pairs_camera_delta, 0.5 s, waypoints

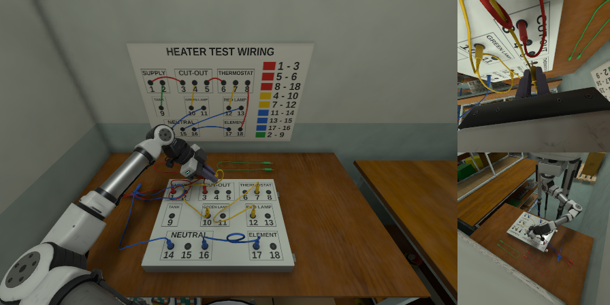R -52 85 659, 66 58 48, 0 -64 77, 12. Base. Head 0 39. Camera 613, 0 -78 -63

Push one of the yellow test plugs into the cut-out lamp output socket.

position x=-1 y=+24 z=+20 rotation rx=+0.0 ry=-0.1 rz=-0.1 grip=-12 | base forward=-1 left=+0 turn_left=+0.0
